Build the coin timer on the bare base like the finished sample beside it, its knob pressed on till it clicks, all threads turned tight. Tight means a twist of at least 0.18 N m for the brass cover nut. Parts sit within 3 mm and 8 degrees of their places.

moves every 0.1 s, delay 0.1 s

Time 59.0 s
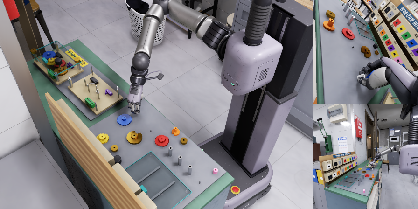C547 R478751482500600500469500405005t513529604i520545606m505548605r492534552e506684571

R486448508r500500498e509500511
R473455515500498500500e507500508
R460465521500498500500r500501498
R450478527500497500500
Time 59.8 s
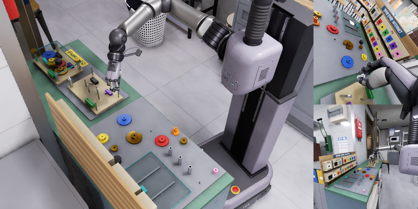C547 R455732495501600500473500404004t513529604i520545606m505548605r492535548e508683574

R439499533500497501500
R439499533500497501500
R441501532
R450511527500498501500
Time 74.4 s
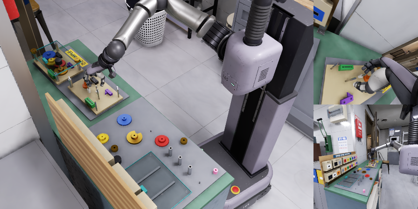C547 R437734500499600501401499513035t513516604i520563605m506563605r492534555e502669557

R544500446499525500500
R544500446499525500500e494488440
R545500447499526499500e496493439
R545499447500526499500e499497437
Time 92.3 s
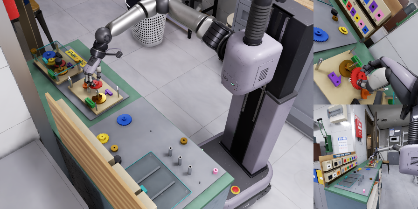C547 R433740511503600498435500424016t512523604i520552606m505552605r492536547e506682570

R501505500
R501510499
R501515499
R501519499
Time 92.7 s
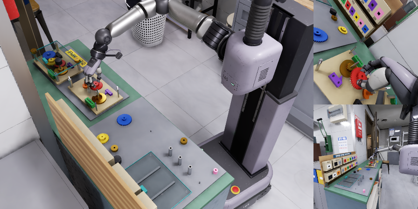C547 R433742511504600497434500424016t512523604i520552606m505552605r492536547e506683570

R501520500
R501516500t502513497i499493498m500496499r499501499
R501510500
hold
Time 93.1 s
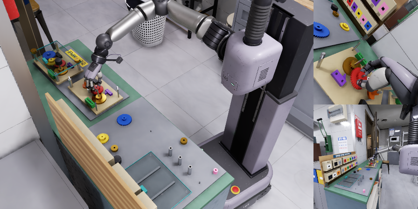C547 R433748511504600497434500425016t512523604i520552606m505552605r492536547e505684569

R501502499
hold
hold
hold
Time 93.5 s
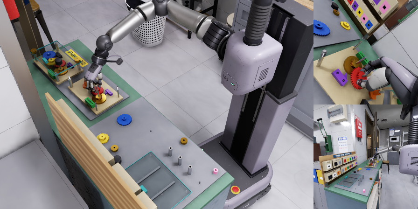C547 R433750511503600497434500424016t512524604i520553606m505553605r491537546e505684569

R501500500t501506498i500496499m500497499
R501499500t500501500i500500501m500500501
Rt500499500i500502500m500502500
Rt500497500i499503500m500503500
R501499499t500496500i499504499m500504500
R501495499t500492500i500509499m500509500r500499502
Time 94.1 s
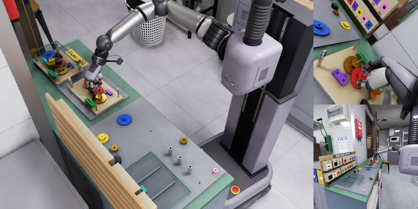C547 R433750511504600497434500424020t512522605i520555606m505554605r491537546e505684569

R501480499i500509499m500511500r501498505
R501463497t500497500i500506500m500507500r501498506
R504457485500499501500i500501500m500502500r501498506
R507461470501498501500t501500500r500499504e497485491
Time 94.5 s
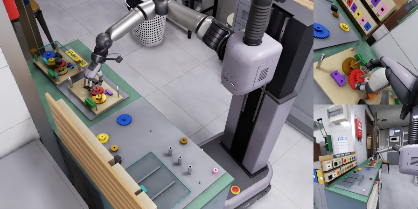C547 R433743510504600497434500424037t512515605i520564605m505564606r492534551e506682570

R511474451502497502500m500499500r500500503e491483480
R513485438502496502500
R515494431502496502500
R517498428501495502500
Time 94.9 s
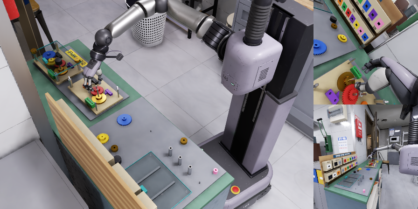C547 R435735499502600499436500423036t513515605i520563605m505564605r492534555e503678565

R517500427501495502500
R517500427500495501500
R516501428500495501500e487491448
R516506430500496500500e489497448
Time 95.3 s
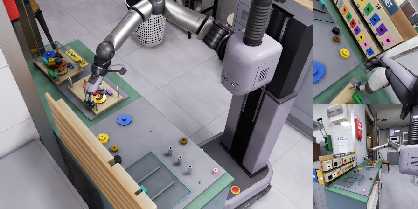C547 R439735476500600500441500420035t513515605i520563605m505564605r492534555e498671550

R515516438500496500500
R513528449
R509538464
R506542478499499501500
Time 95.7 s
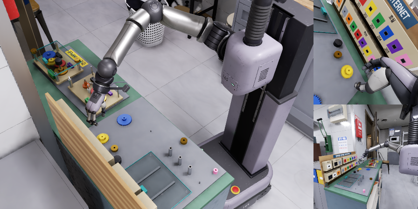C547 R443739456501600501444501417035t513515605i520563605m505564605r492534555e494671534

R503534489
R502521495
R501509498500499500500
hold
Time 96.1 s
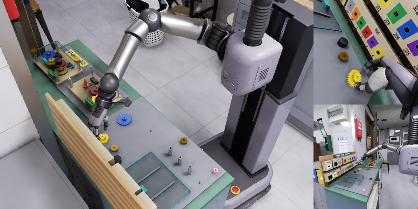C547 R445751450500600500445500417035t513515605i520563605m505564605r492534555e493676527

hold
hold
hold
R502505500
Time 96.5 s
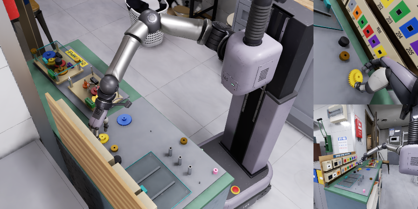C547 R444751450500600500446500416035t513515605i520563605m505564605r492534555e493676527

R502510500t500504500i500496500m500495500
R502512500t500505500i500495500
R502509500t500505500i500495500m500494500
R502505499t500505500i500495500m500494500
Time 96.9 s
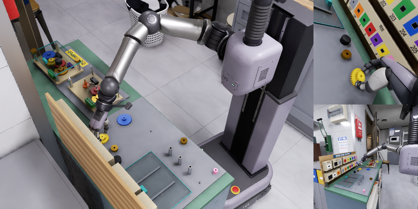C547 R445754450500600500445500416028t513519605i520559605m505559606r492534555e492677526

Rt500504500i500495500m500494500
R501500499t500504500i500495500m500494500
Rt500504500i500495500m500494500
Rt499500500m500499500
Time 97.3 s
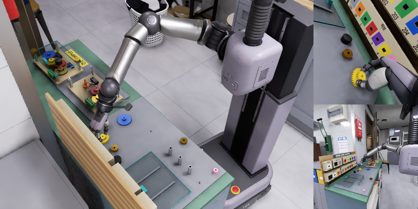C547 R445755450500600500445500416019t513522605i520554606m505553606r492534555e492678526

Rt500506498i499498499m500498498
Rt501511497i499496498m500496497r500500498
Rt501515496i499495498m500494497
R501497500r500500497
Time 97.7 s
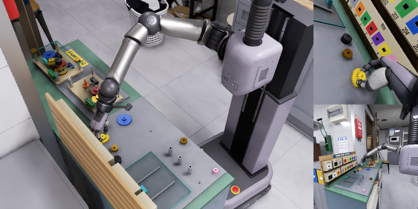C547 R445755450500600500445500416017t513523604i520553605m506552605r492534554e492678526

R501492500i499494498
R501476500r500500498
R500460502r500500498e504485512
R498449510e506481520
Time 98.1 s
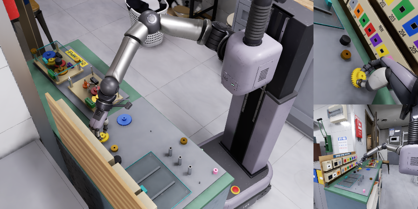C547 R445752450500600500446500416017t513523604i520553605m506552605r492534552e493677526

R494447520r500500498e507483528
R490456534e506490536
R485467547r500500498
R481480557
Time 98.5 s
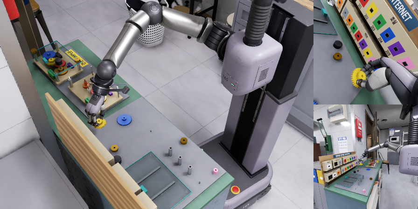C547 R442737457500600500445500416017t513523604i520553605m506552605r492534550e494672534

R479490563
R479496565t502513496m499494498r500501499
R478498567
R478499567
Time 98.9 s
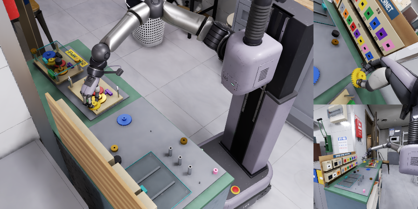C547 R436733477500600500445500416017t513524604i520553605m505552605r492535548e497674548

R478499567e510518534
R478499567t500512497r499501499
R479501565t500508498i499495499m500496499
R482511556
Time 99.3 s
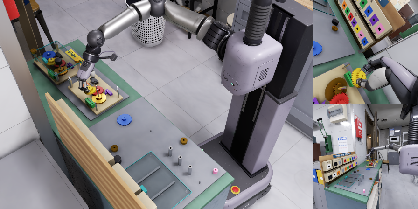C547 R429733498500600500446500416016t514524604i520553605m505552605r491536547e500679559

R486520544
R491521527m500495498
R495515514
hold
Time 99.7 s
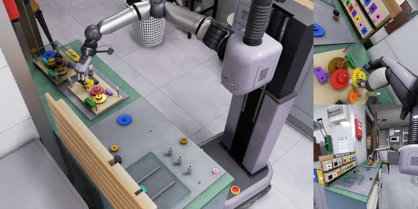C547 R424739512500600500446500416017t514524604i520554605m505552605r491536547e501683563

hold
hold
hold
R501500499499499500500t499509497
R501501499
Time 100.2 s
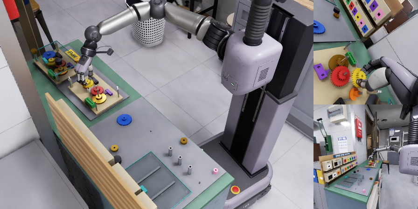C547 R424740513500600500445500416017t514524604i520554605m505552605r491536547e501684563

R501502499498499501500
R501503499
R501503499
R501504499500500500500t500510498
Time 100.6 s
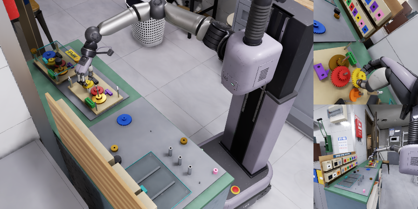C547 R424741512500600499446499416017t513523604i520553605m505552605r491536547e501685564

R501507500
R501511500i499495498
R501514500i499494498
R501514500t501511497
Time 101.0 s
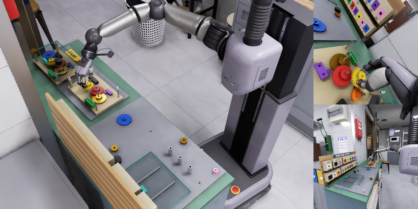C547 R424744512500600499446499416017t512523604i520553605m505552605r491536547e501685563

R501511500
R501507500m500494498
hold
R501501499
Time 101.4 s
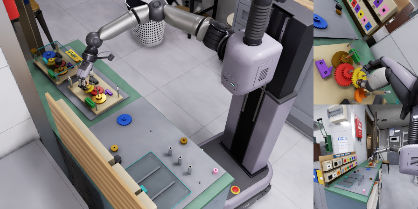C547 R424747512500600499446499416017t513524604i520553605m505552605r491536547e500687563

hold
hold
Rt500508498i500496499m500496498
R501499500t500503500i500499500m500499500
Rt500499500i500501500m500501500
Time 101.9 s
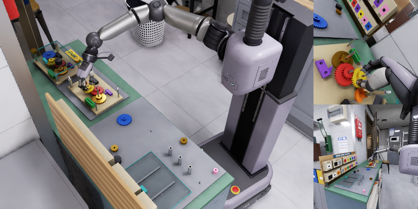C547 R424747512500600499446499416017t513523604i520553605m505552605r491536547e500687563

Rt500498500i500502500m500502500
R501498500t500497500i500503500m500503500
R501495499t500496500i500504500m500504500
R504479497t500492500i500507500m500510500r500499504
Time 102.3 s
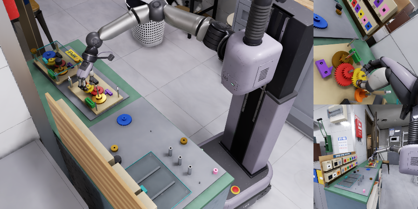C547 R424747512500600499446499416021t512521604i520555605m505555605r491536547e500687563

R509462492t500497500i500503500m500505500r501498505
R522459481500499500500t501500500m500502500r501498506
R536467468501498500500t500502500r500499504e511487513
R547480458501497500500t500502500r500500503e510490512
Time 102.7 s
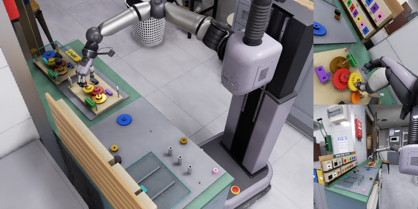C547 R426739510500600499447499416031t512517604i520560605m505561606r492534552e502683565

R553490451501497500500r500500502e508492509
R557496449501497500500e505491504
R558498448r500500501e502490499
R558501448500497500500
